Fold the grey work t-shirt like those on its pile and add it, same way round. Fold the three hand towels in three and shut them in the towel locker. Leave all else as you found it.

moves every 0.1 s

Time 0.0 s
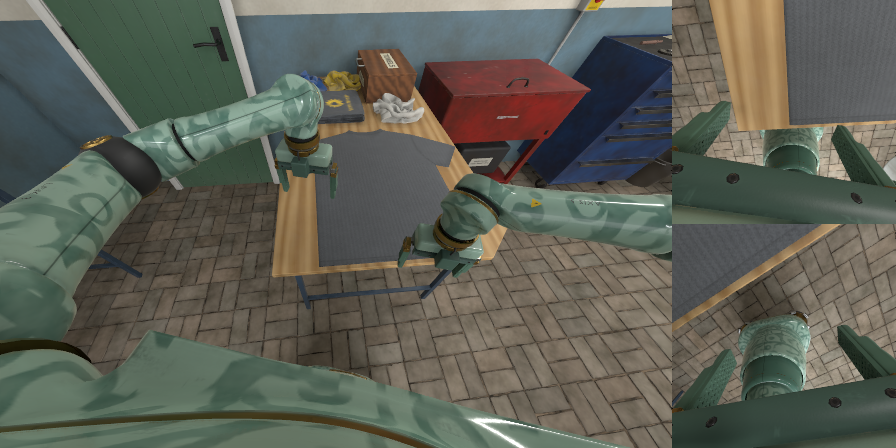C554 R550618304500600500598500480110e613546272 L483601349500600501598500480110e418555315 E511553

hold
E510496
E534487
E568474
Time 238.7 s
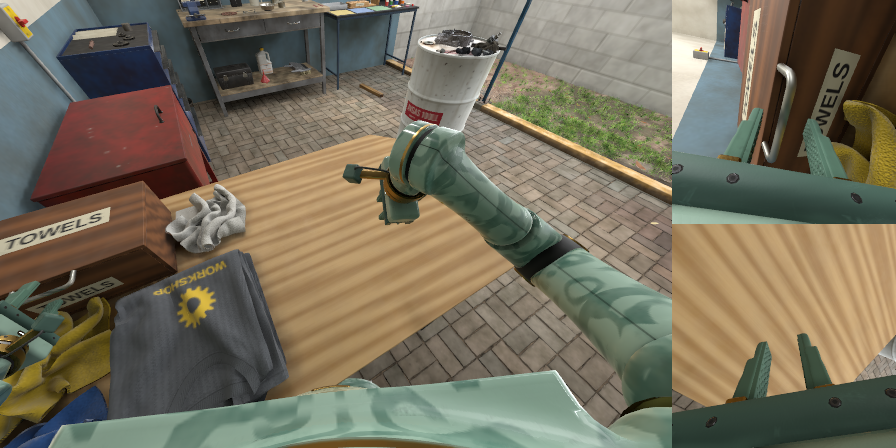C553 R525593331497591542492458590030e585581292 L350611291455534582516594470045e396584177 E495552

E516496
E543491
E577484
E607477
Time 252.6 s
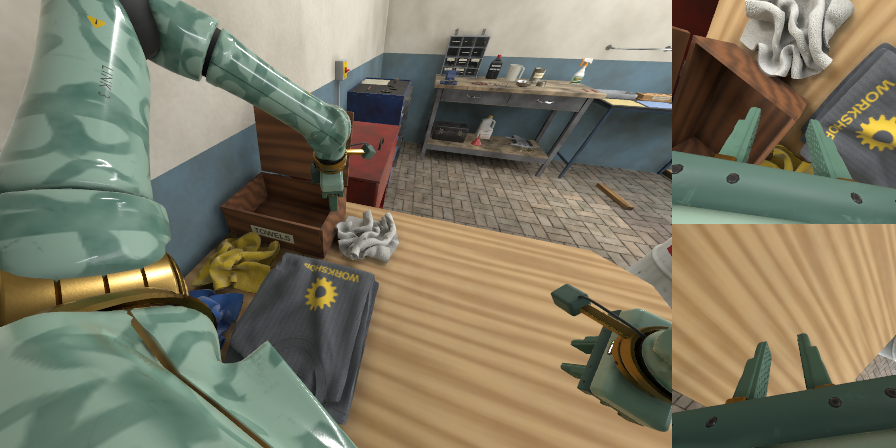C543 R591597277529591531561458567030e603585206 L497588371505595531504530405050e438497331 E542542

hold
Le497503501
L500500499e489514506
Le481526511
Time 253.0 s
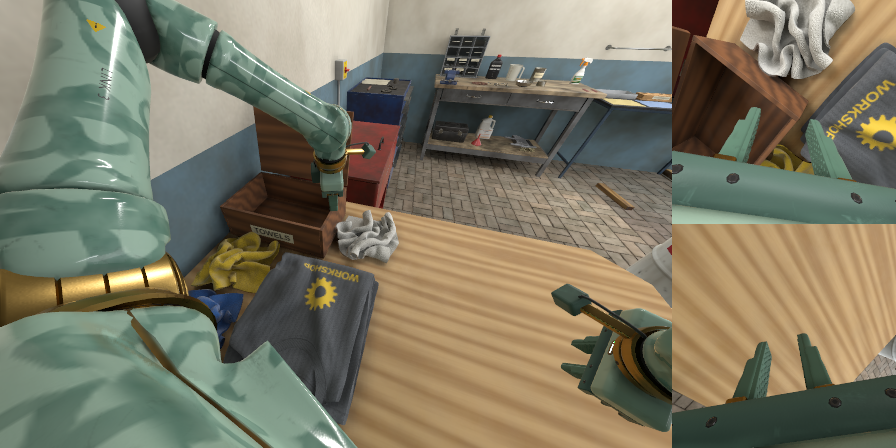C543 R591597277529591531561458567030e603585206 L497588370504595530504530405050e436499332 E542542

Le479531512
Le482532511
Le484532509
Le489531508
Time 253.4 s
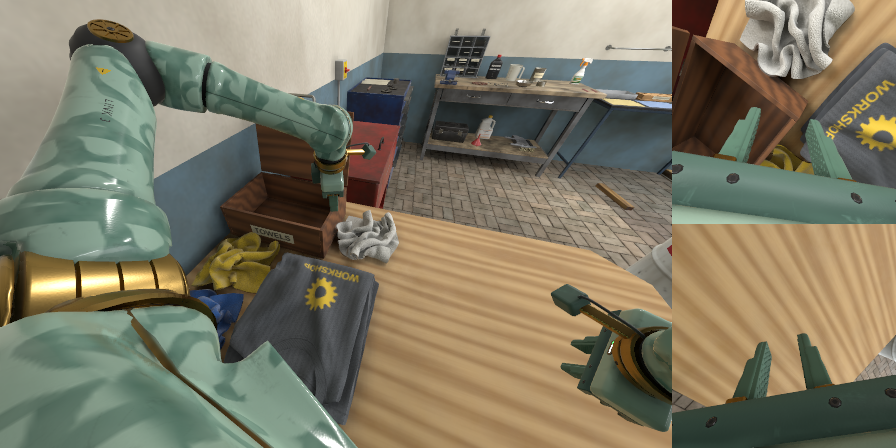C543 R591597277529591531561458567030e603585206 L497588370504595531505530405050e429513337 E542542

L501500499e489528506
Le492526505
Le495526505
Le495524504
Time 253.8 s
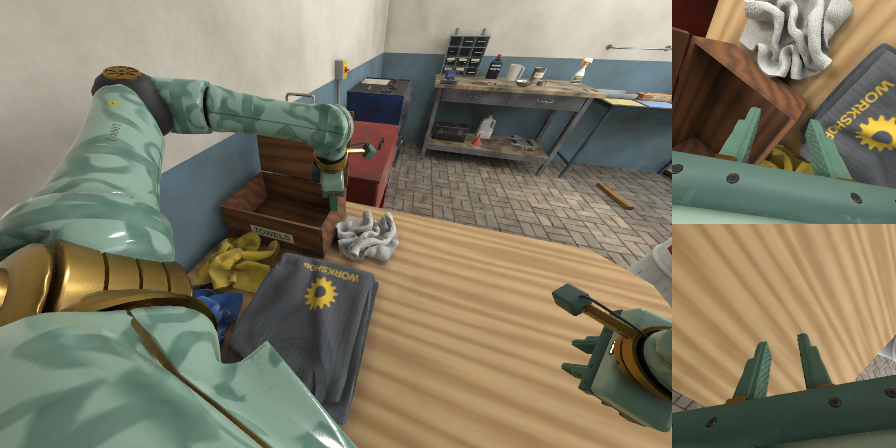C543 R591597277529591531561458567030e604585206 L497588370504595531505530405050e425524339 E542542

Le495522502
Re500501500 Le497519502
hold
hold
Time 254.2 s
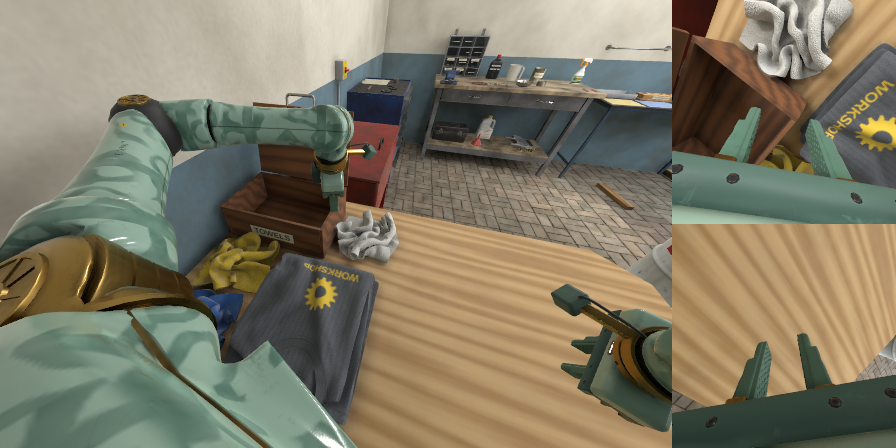C543 R591597277529591531561458567030e603585206 L497588370504595531505530405050e424531340 E542542

L500499500500501500500
hold
hold
B501497502
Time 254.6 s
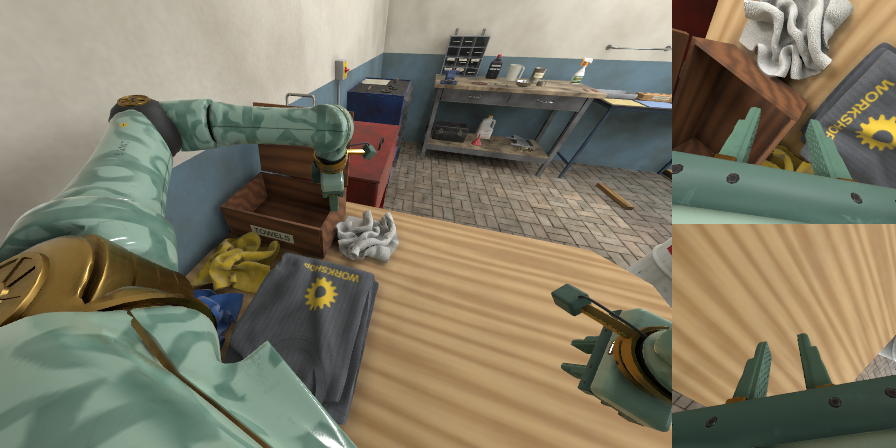C543 R591597277529591531561458567030e603585206 L497588371504595531504530405050e424531340 E542542

B503487507
B507474513
L503498497500500500500 B510462519
B513452525
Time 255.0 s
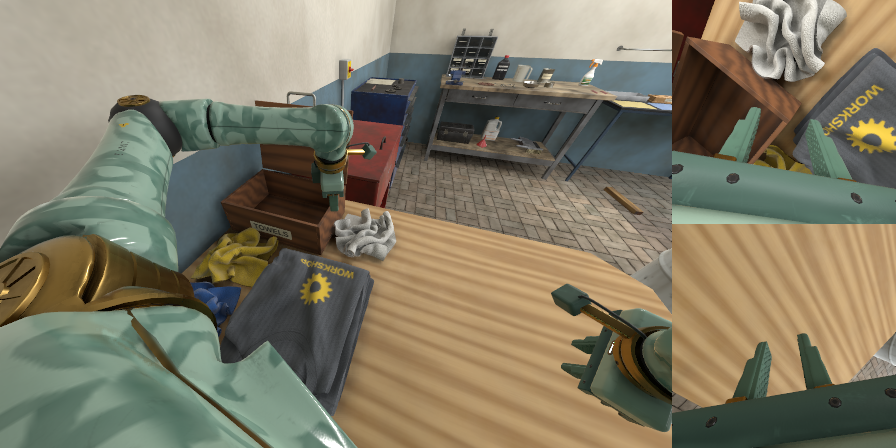C543 R591597277529591531561458567030e604585206 L497588370505595530504530405050e424531340 E542542

B516444530
B517442530
B516442530
B514447528
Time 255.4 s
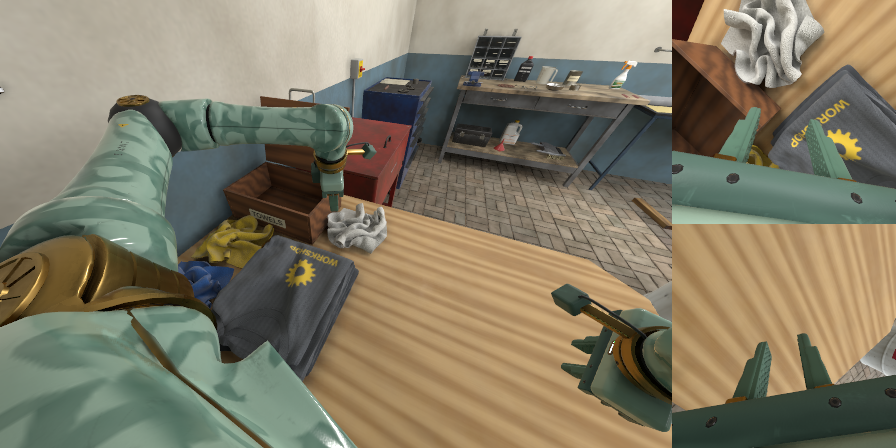C543 R591597277529591531561458567030e603585206 L497588370504595530504530405050e423531340 E542542

B513454524
B510466518
B506479511
hold
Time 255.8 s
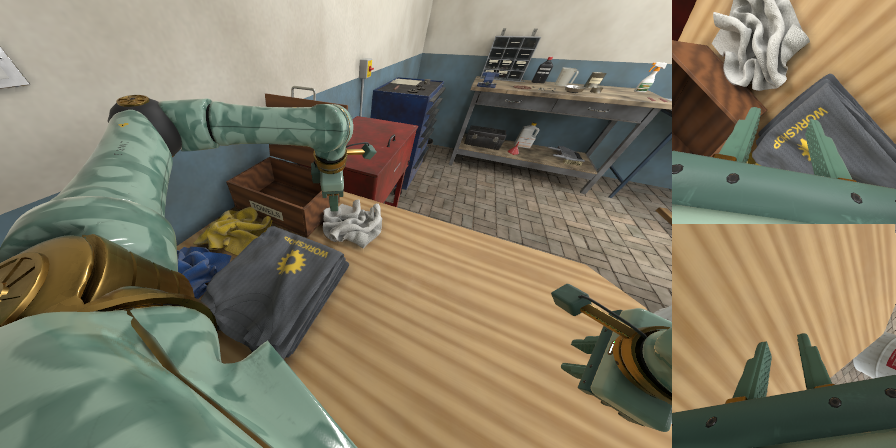C543 R591597277529591531561458567030e602585206 L497588370504595530504530405050e423531340 E542542

hold
hold
hold
hold
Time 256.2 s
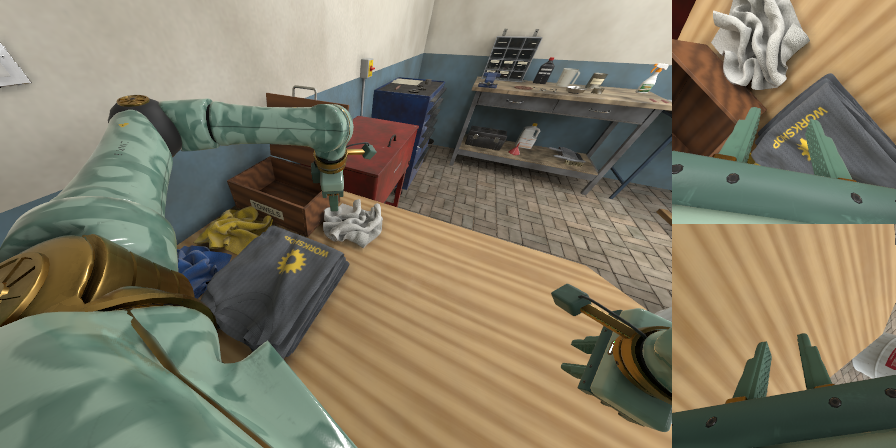C543 R591597277529591531561458567030e603585206 L497588370505595530504530405050e424531340 E542542

hold
L499500500
hold
hold
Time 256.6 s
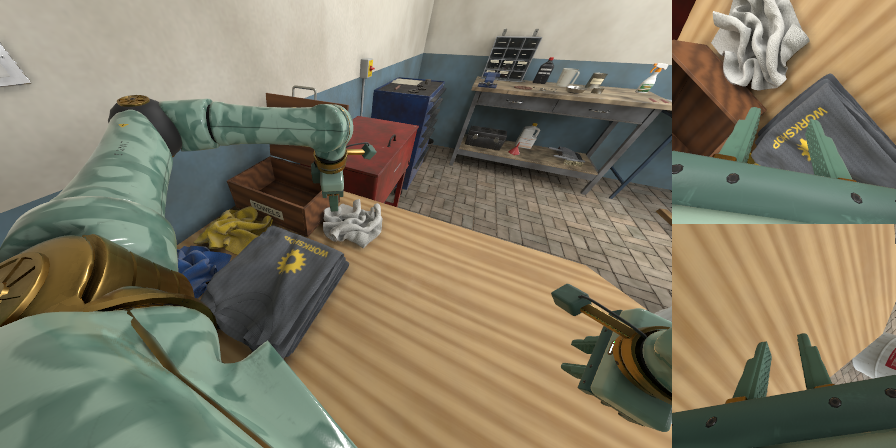C543 R591597277529591531561458567030e603585206 L497588370505595530504530405050e424531340 E542542

hold
L499499500
L497498502500499500500
L495497504501498500500
L492496507501497500500
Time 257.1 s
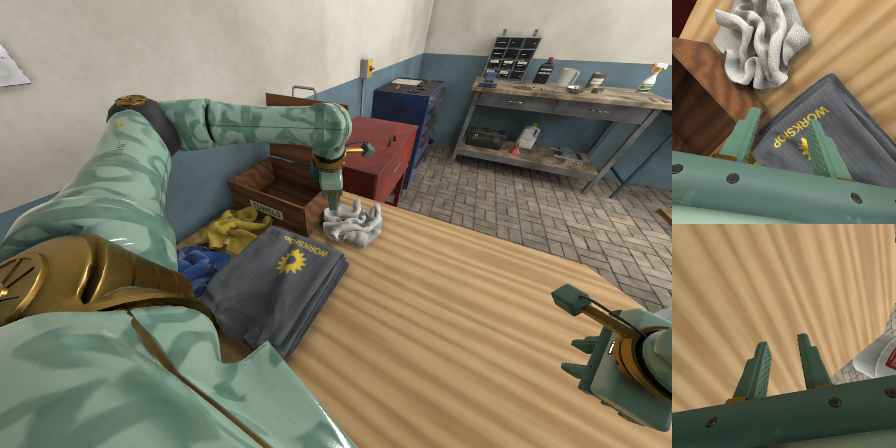C543 R591597277529591531561458567030e603585206 L496587371504595531506531405050e423531339 E542542

L488495509501496500500e492495495
L484494512501495500500e491493495
L481492514501493499500e490494494
L478492516501492499500e487496493
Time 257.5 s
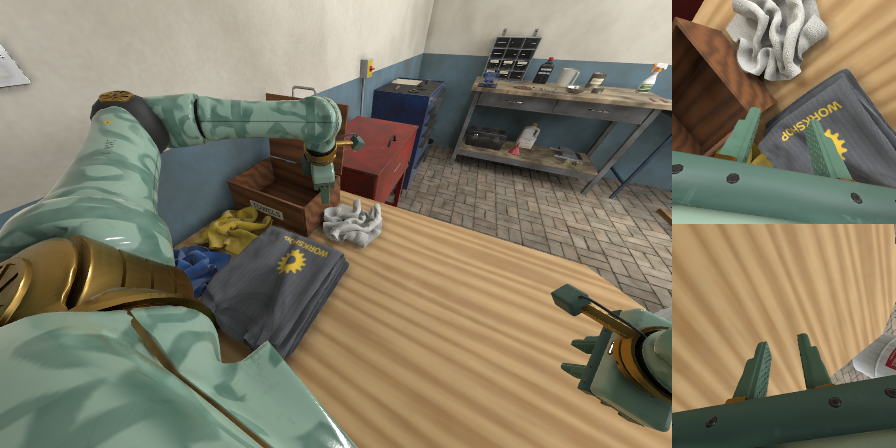C543 R591597277529591531561458567030e603585206 L490585377502595532513532406050e420529338 E542542

L475492516501492499500e486496492
L472492517501490499500e484498491
L469492517501489498500e484497490
L467494517500489497500e482500489
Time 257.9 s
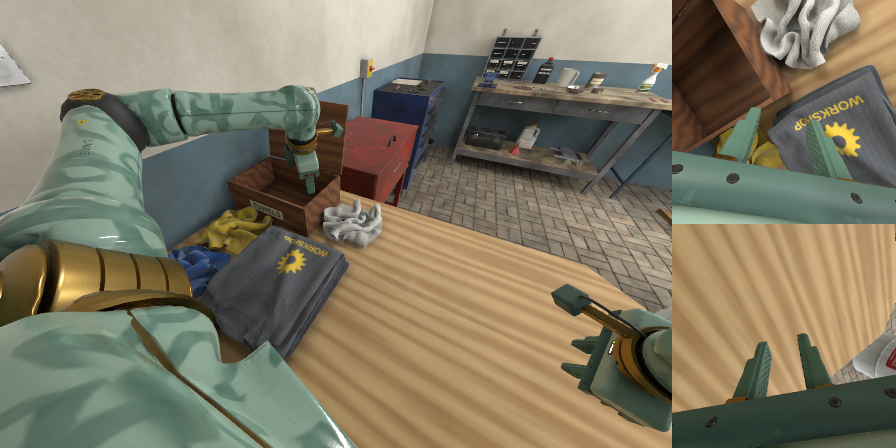C543 R591597277529591531561458567030e603585206 L478582384500594533527532409050e413528334 E542542

L467495515500489496500e483503489
L467498513499488495500e483506489
L468501512498488494500e484509489
L470505510498489494500e486512490
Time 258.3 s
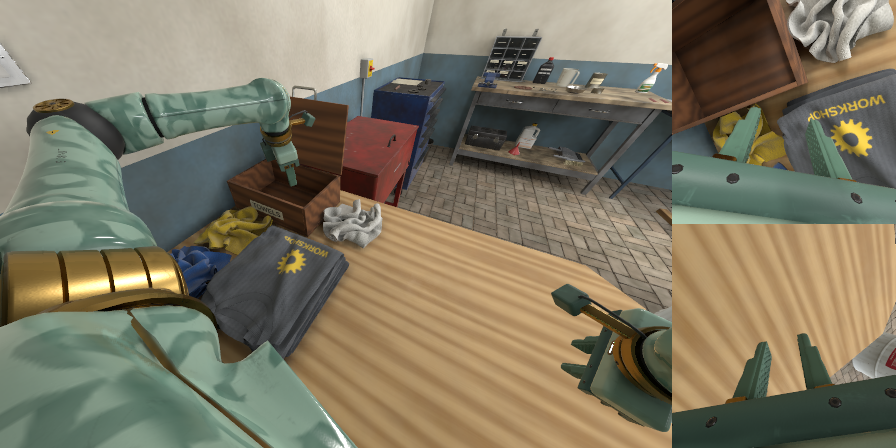C543 R591597277529591531561458567030e603585206 L464581390502595531544527415050e405531329 E542542

L474509508497489493500e488514490
L478512507496490492500e490518492
L483515505495490491500e492520494
L489518503494491491500e495522495
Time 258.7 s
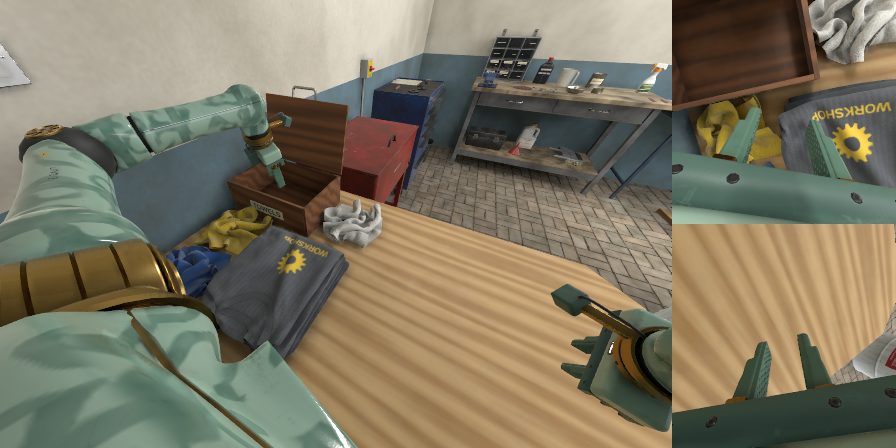C543 R591597277529591531561458567030e603586206 L455587393510596526559516421050e400539326 E542542

L495520501493491490500e497515497
L503520498491492490500e501493501
Re497500499 L511518496489493490500e510538505
L520516494489495491500e518559508
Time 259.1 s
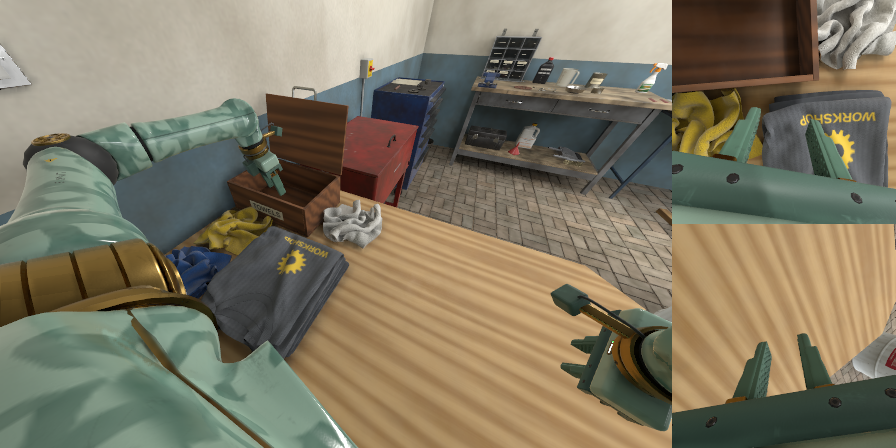C543 R591597277529591531561458567030e603586206 L453595393519597517570499428050e399542325 E542542

L541517494487499489500
L560513494486502489500
L566506494488505491500
L556496494492506494500e538514519
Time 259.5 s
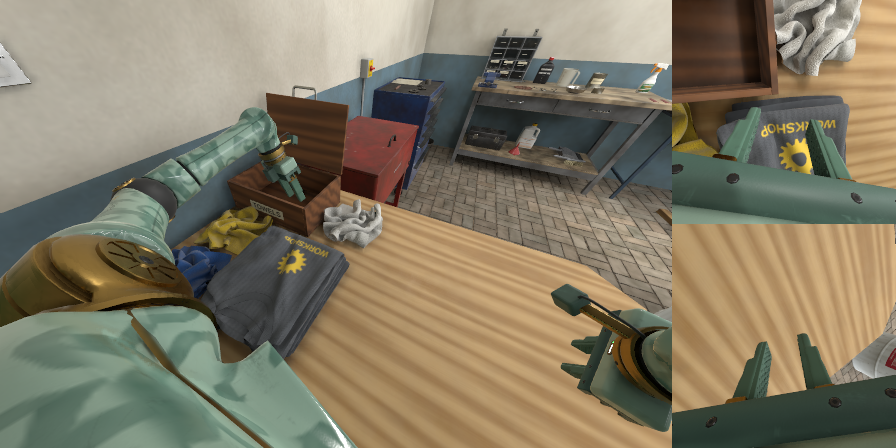C543 R591597277529591531561458567030e603585205 L472600390533595499567476430050e413562331 E542542

L550491494495506495500e534504517
L549486494496507497500e536499517
L548485493498510500500e538496516
L546486491500513503500e537490515
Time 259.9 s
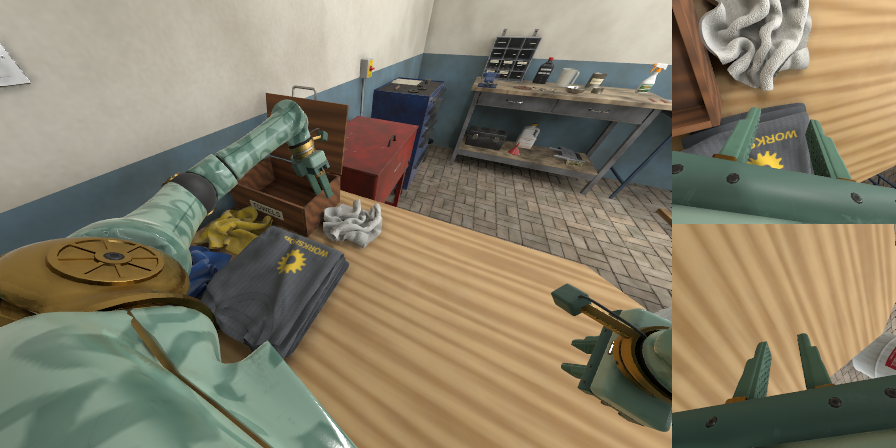C543 R591597277529591531561458567030e603585206 L493595387535593489558469424050e429562339 E542542

L541488489502515505500e534487513
L533489489504515507500e530485510
L526490490505515509500e528484508
L522490492506514509500e525482507
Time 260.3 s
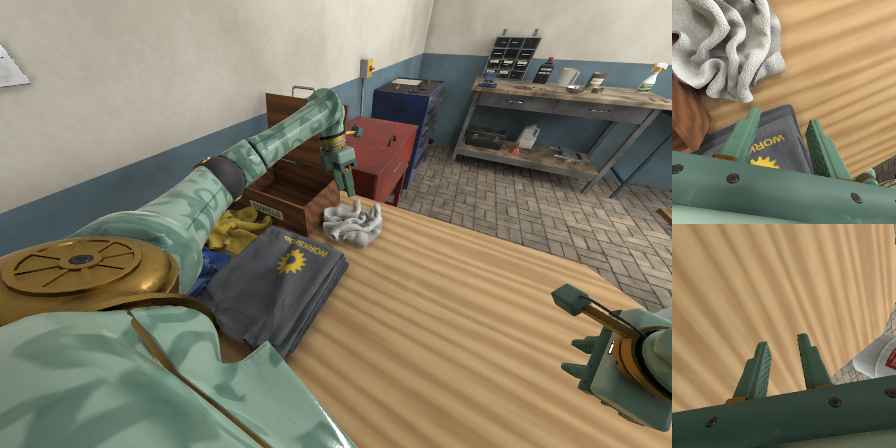C543 R591597277529591531561458567030e603585206 L508591383522597487542479412050e443556344 E542542

L518489494506512508500e521481506
L514488497506511508500e519482504
L511488498506509508500e517485502
L508489499505507507500e513485501
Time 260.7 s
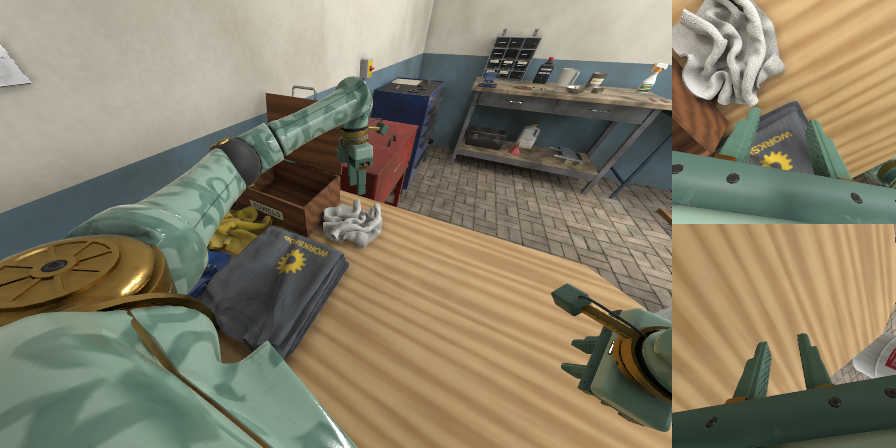C543 R591597277529591531561458567030e603585206 L515586381508599494529492405050e452549345 E542542

L506490499505506505500e510485502
L504491500504505504500
L503494500503503503500
L501496500502502502500
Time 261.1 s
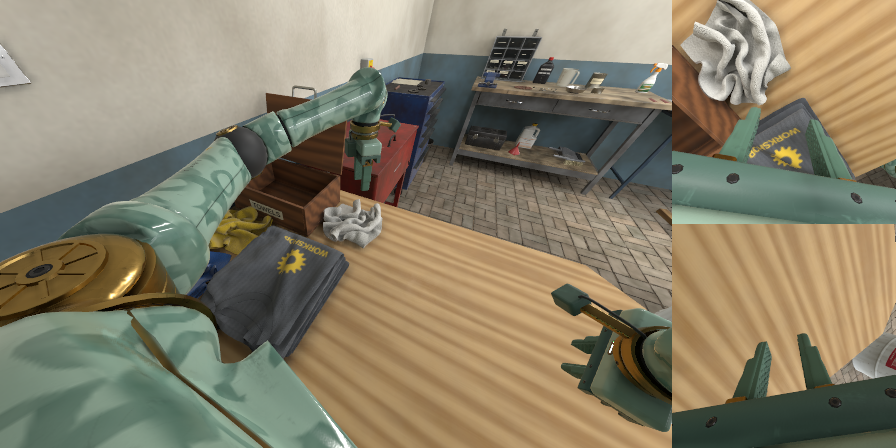C543 R591597277529591531561458567030e603585206 L517582381501600499522499403050e455544346 E542542

L500498499
hold
L500499500
hold
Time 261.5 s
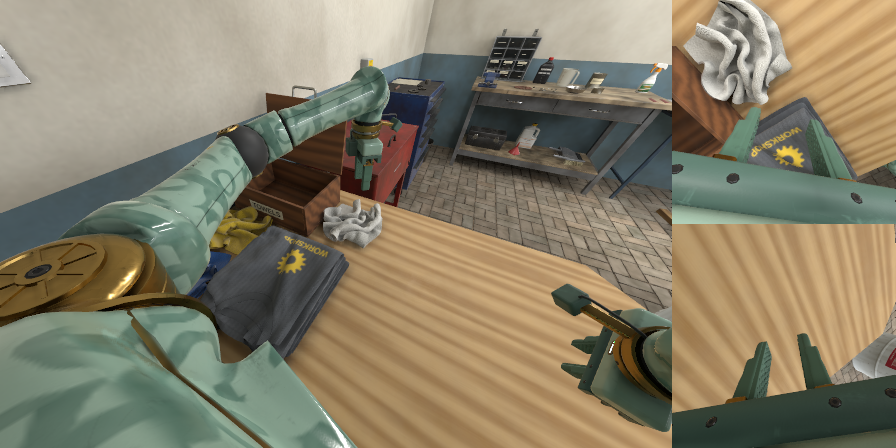C543 R591597277529591531561458567030e603585206 L517582381500600500521500402050e455544346 E542542

hold
E491502
E469505
E441509
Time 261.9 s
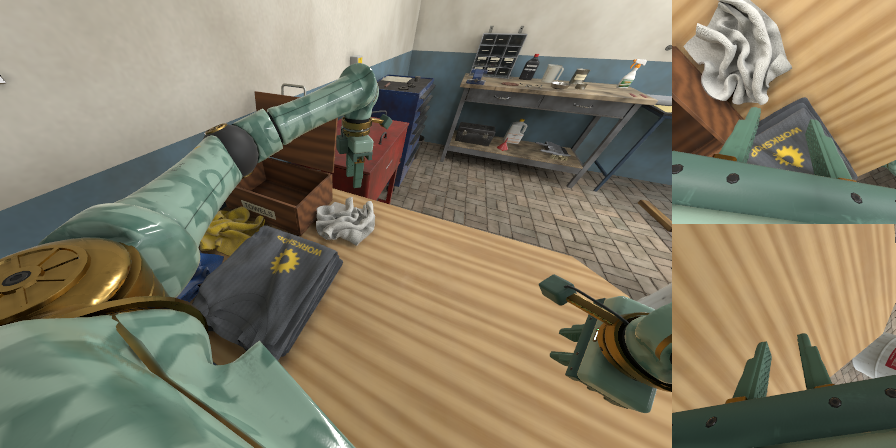C543 R587597283527591533556458571030e604585213 L507582382501600500528500404050e448544343 E538543

E425511
E431510
E455507
hold
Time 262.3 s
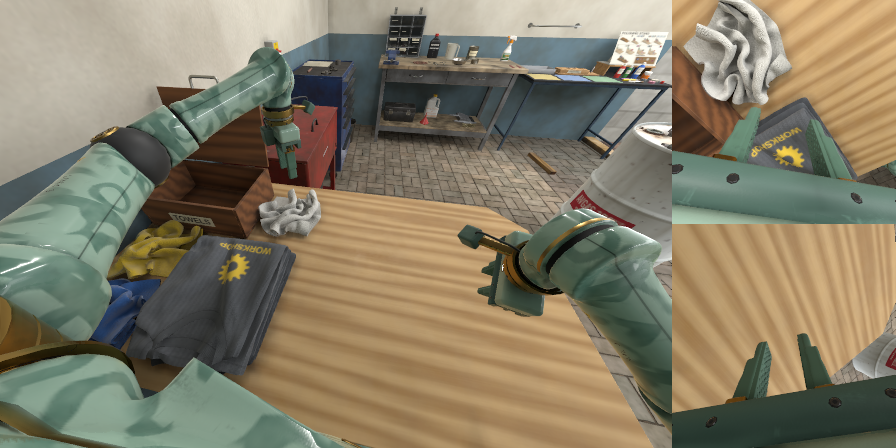C546 R569596305517591539536458583030e604584242 L466581380500600500552500415050e419543326 E523545

hold
hold
hold
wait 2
R511502503505494500500e494520483 L508499489503507499500
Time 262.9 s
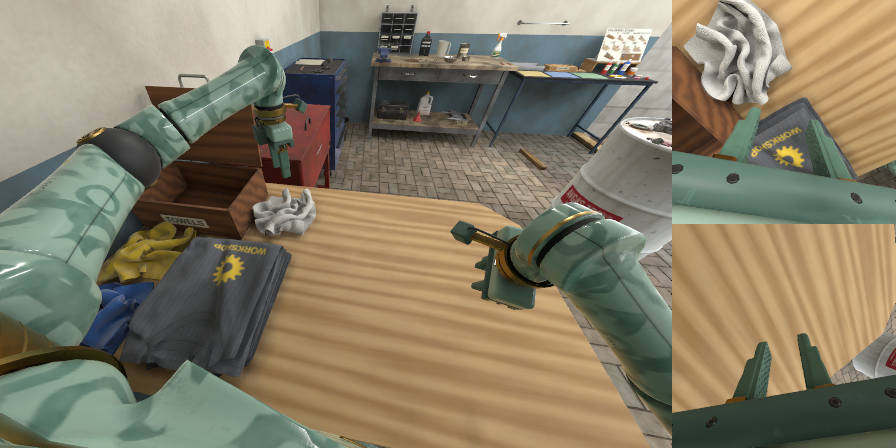C546 R568596306517591539535458584030e604584244 L463581379500600500553500415050e418543325 E522545

R524505506509489501503e490534467 L517498480506514498500
R531507505511487500500e488536460 L521498475508517497500
R531507505512487499500e492527461 L521498475508517496497
R530507506512487499500e497519462 L519499475507516496500
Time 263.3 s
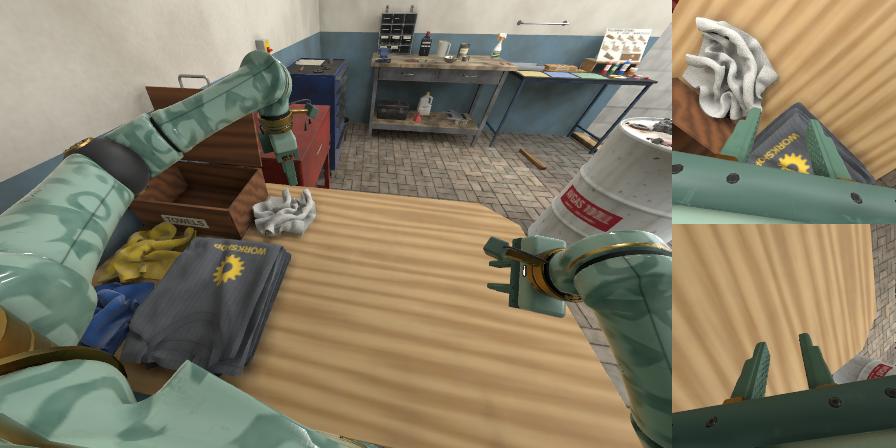C546 R579599308507585553520447583033e600597229 L471580370506599511533508406047e412546323 E522545

R530506507512487499500 L520498476507516496500
R531505506512487499500 L521498475508517496500
R531505505512487500503 L521499475507517496500
R530506505512487500500 L520498475507517496500
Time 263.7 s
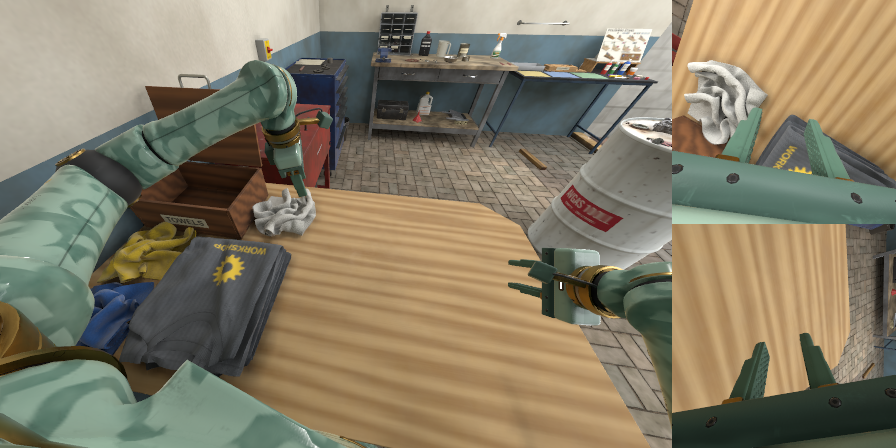C546 R592602311495575565504435576036e601600215 L480579360515597520511518402047e409549321 E522545

R530506505512487500500 L521498475507517496500
R530506505512487499500e498503485 L521498475507516496500
R530505504512488499503e497503490 L521499475508516496500
R529506504512488500500e499501495 L521499475508517496500
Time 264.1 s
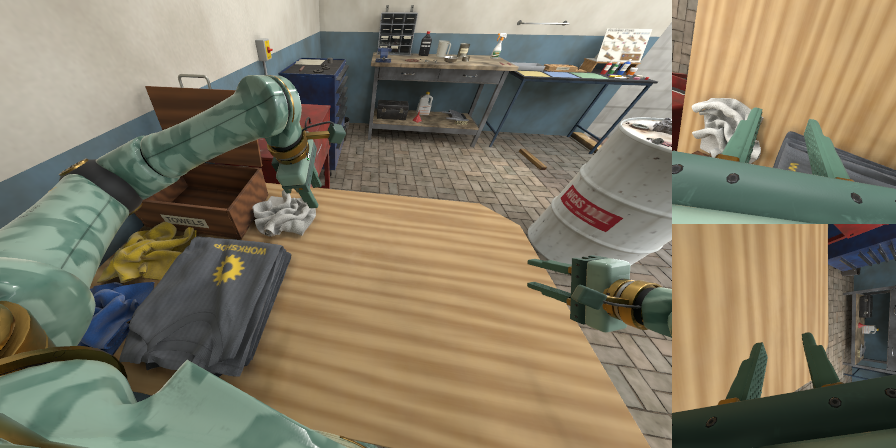C546 R604605313481564575490423563039e601601208 L489579349526593526488530405047e408553320 E522545

R529506504511487500500e502499500 L521498475507517496497
R530506504511487500500e503497506 L521497475507517496500
R527505504510488499500 L520498476507515496500
R516503502507493499500 L512499485504509498500
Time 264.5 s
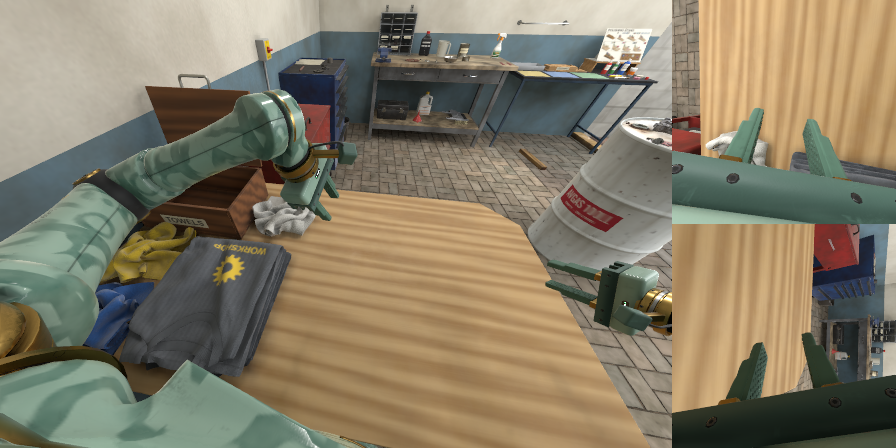C546 R616608315465551578480414548039e603600211 L498578338538588528468541415044e409557320 E522545

R505501500 L504500495501504499500
hold
L499499500500500500500
hold
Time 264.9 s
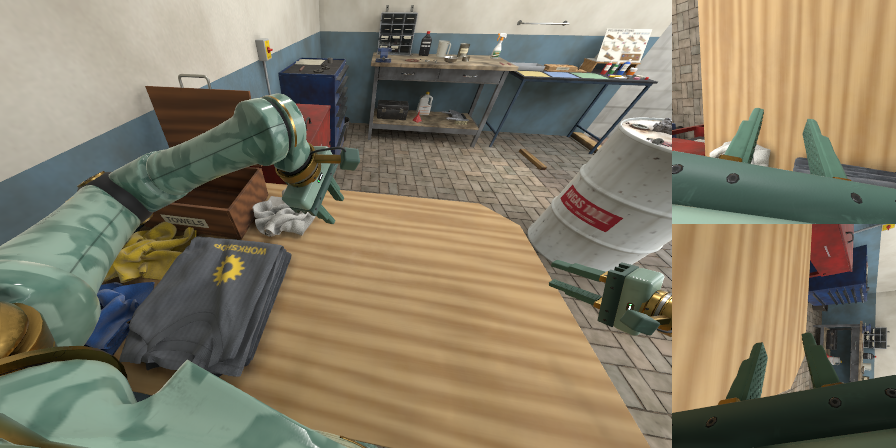C546 R617608315464550579479413545039e603600211 L499578337539588528465542416044e410557320 E522545

hold
hold
hold
B500500503
B500500510
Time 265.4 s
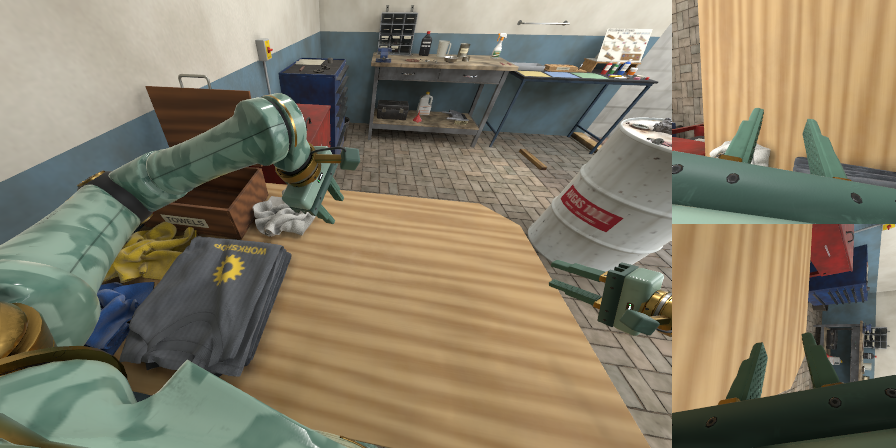C546 R617608315464550579479413545039e603600211 L499578337539588528465542416044e410557320 E522545

B500501520
B501502532
B501502543
L499500500 B501502552
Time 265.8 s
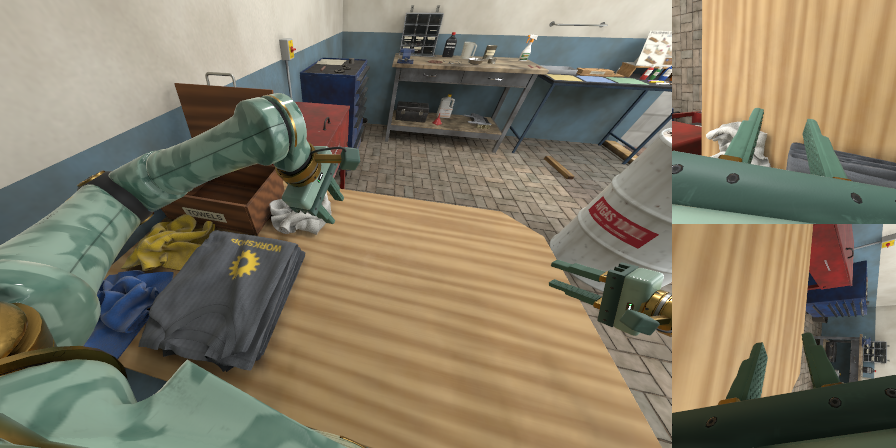C546 R617608315464550579479413545039e603600211 L499578337539588528465542416044e410557320 E522545

B501502560
B501503567
B501503573
B501503577
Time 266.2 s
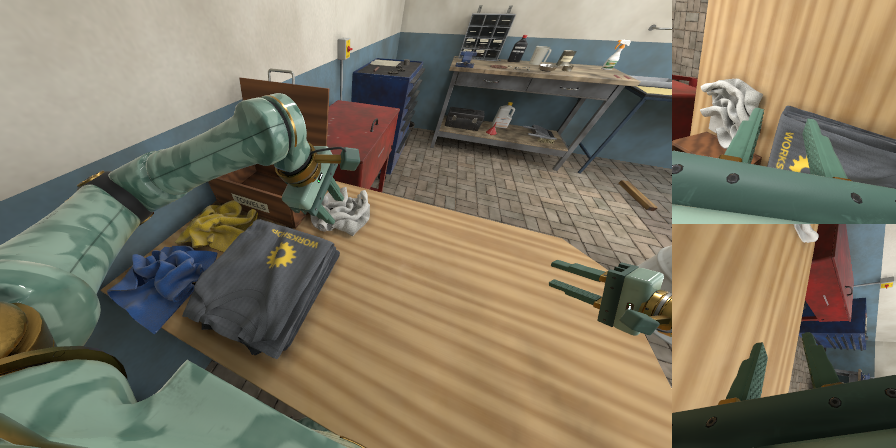C546 R617608315464550579479413545039e603600211 L499578337539588528465542416044e410557320 E522545

B501504579
B501504582
B501503579
B501503578
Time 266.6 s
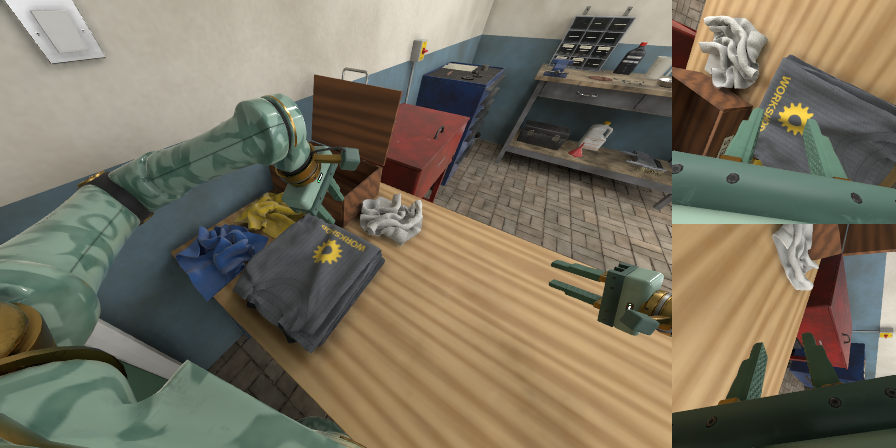C546 R617608315464550579479413545039e603600211 L499578337539588528465542416044e410557319 E522545

B501503574
B501503568
B501503561
B501503553
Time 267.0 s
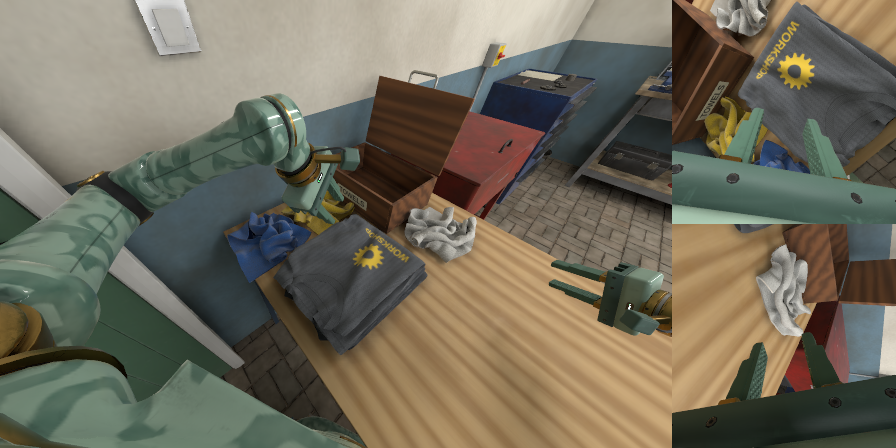C546 R617608315464550579479413545039e603600211 L499578337539588528465542416044e410557319 E522545

B500502544
B500501533
B501501522
B501501511
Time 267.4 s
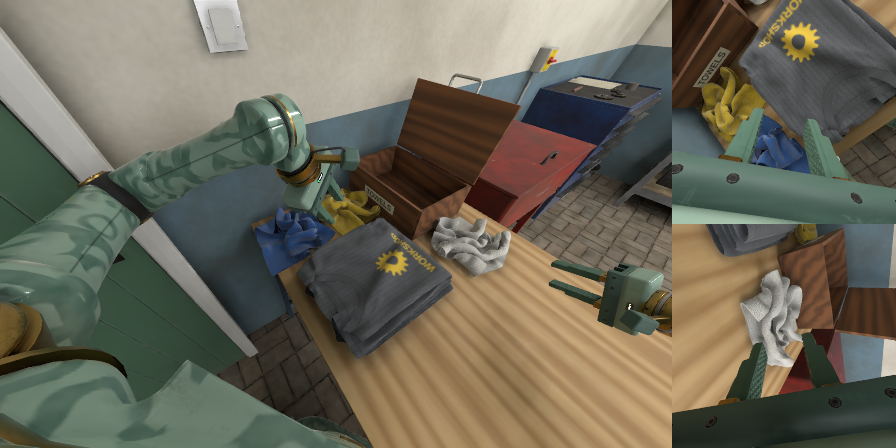C546 R617608315464550579479413545039e603600211 L499578337539588528465542416044e410557320 E522545

hold
hold
hold
hold
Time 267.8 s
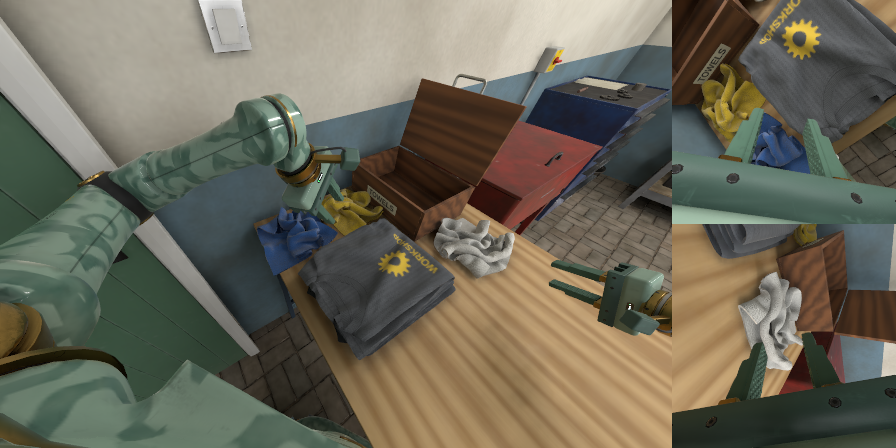C546 R617608315464550579479413545039e603600211 L499578337539588528465542416044e410557320 E522545

hold
E495500
E476500
E446500
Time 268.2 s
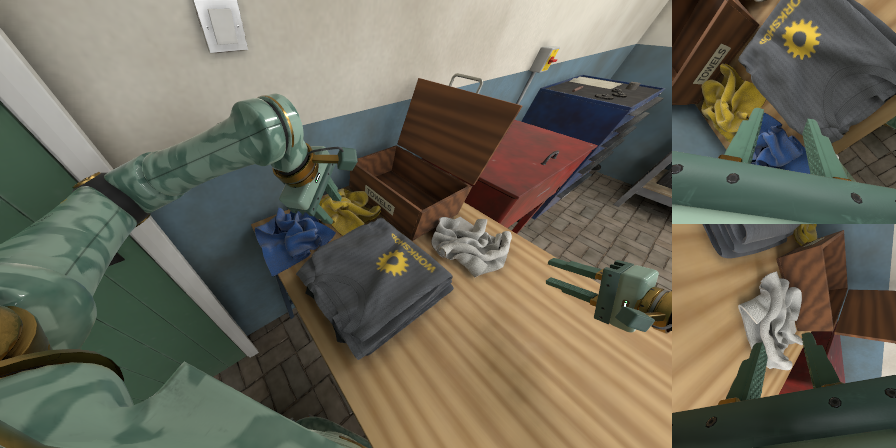C546 R615608318462550578478413545039e603600214 L496578337538588529467542415044e408557317 E521545

E414500
E395500
E395500
E416500
